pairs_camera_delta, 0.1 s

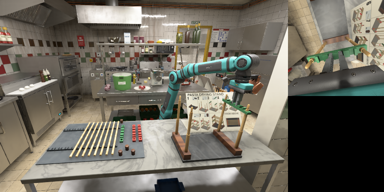R 524 38 742, 0 94 34, -10 -34 93, 17. Base. Camera 589, 0 -94 -34

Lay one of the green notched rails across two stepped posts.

position x=+0 y=+47 z=+17 grip=-9
